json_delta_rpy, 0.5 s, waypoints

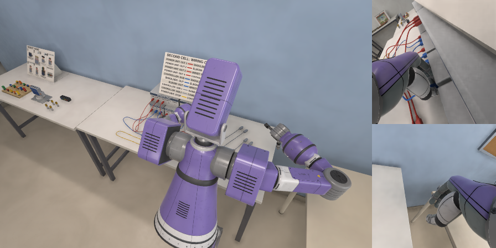R 465 -306 193, 7 6 -100, 78 -62 2, 25, tips 15 27 124, 24 67 125, 7 66 125, -10 41 66. L 584 341 41, 11 1 -99, 2 -100 -1, 8, tips 10 -35 124, 23 -58 125, 10 -59 126, -11 -43 55. Base. Camera -441 -194 1113, 64 34 -69, 44 -90 -3

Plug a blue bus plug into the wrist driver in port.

{"right": {"position": {"x": 1.5, "y": -0.8, "z": -1.1}, "rotation": {"roll": 0.0, "pitch": 0.1, "yaw": 0.0}, "grip": 0.27, "thumb": {"thumb_x": 0.2, "thumb_y": -0.5, "thumb_z": 0.0}, "index": {"index_x": 0.1, "index_y": -0.6, "index_z": 0.0}, "middle": {"middle_x": 0.0, "middle_y": -0.1, "middle_z": 0.0}, "ring": {"ring_x": 0.0, "ring_y": 0.0, "ring_z": 0.1}}, "left": {"position": {"x": 11.1, "y": 0.7, "z": 4.1}, "rotation": {"roll": -0.5, "pitch": -0.7, "yaw": -0.8}, "grip": 0.00, "thumb": {"thumb_x": 8.6, "thumb_y": -32.3, "thumb_z": -14.8}, "index": {"index_x": -2.9, "index_y": 16.0, "index_z": -6.8}, "middle": {"middle_x": -4.7, "middle_y": 17.8, "middle_z": -8.6}, "ring": {"ring_x": 0.0, "ring_y": 0.0, "ring_z": -0.1}}, "base": {"forward": 0.1, "left": -0.1, "turn_left": 0.0}}
